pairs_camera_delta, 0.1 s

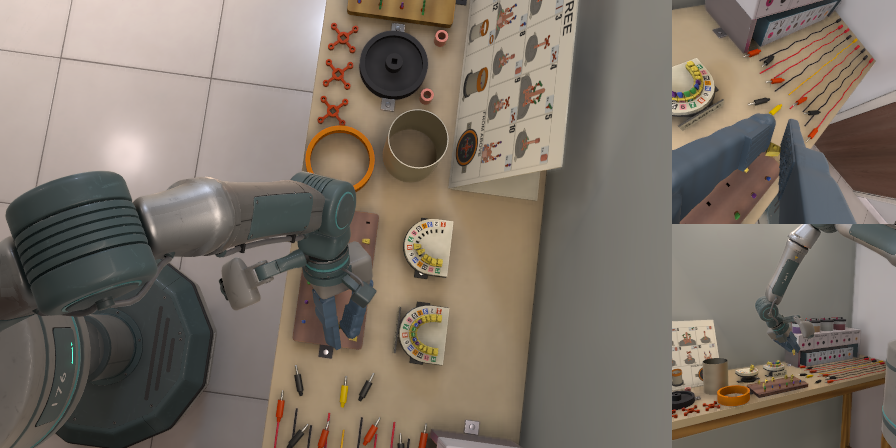R 1 168 1134, 9 78 62, -89 34 -30, 11. Base. Camera 1301, 1 -13 -99

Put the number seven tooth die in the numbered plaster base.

position x=+11 y=-11 z=-21 rotation rx=+3.5 ry=-2.0 rz=-7.7 grip=-2 | base forward=+0 left=+0 turn_left=+0.0
